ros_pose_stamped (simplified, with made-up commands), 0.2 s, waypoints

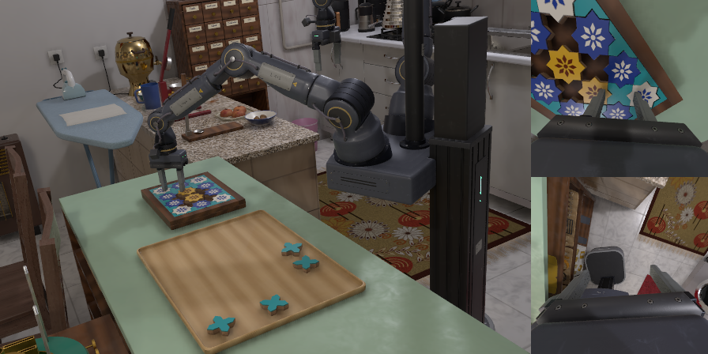R 396 -203 317, 0 0 -100, 0 -100 0, 110. L 605 403 42, 0 0 -100, 93 37 0, 51. Base. Camera -731 1443 694, 62 -69 -36, -77 -63 -11
right_pose: {position: {x: 0.3964, y: -0.2026, z: 0.3170}, orientation: {x: 1.000, y: 0.000, z: -0.001, w: 0.000}}
right_gripper: {position: 0.1100}
left_pose: {position: {x: 0.6046, y: 0.4028, z: 0.0424}, orientation: {x: 0.560, y: 0.828, z: 0.000, w: 0.001}}
left_gripper: {position: 0.0508}
base: {forward: 0.0000, left: 0.0000, turn_left: 0.000}

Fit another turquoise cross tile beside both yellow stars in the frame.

right_pose: {position: {x: 0.3966, y: -0.2026, z: 0.3170}, orientation: {x: 1.000, y: 0.000, z: 0.000, w: 0.000}}
left_pose: {position: {x: 0.6049, y: 0.4022, z: 0.0423}, orientation: {x: 0.560, y: 0.828, z: 0.001, w: 0.001}}
left_gripper: {position: 0.0588}
